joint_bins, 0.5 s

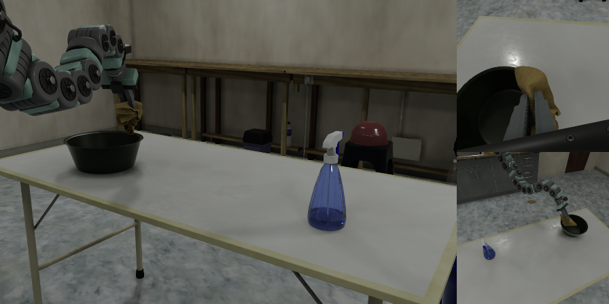R joints -37 16 10 20 13 -29 4, 800 350 239, 60 30 -75, 45 -89 0, 8. Torso joints 285. Camera -207 -721 453, 80 54 -25, 56 -83 1

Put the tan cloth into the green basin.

110 136 118 111 115 141 113 11 128
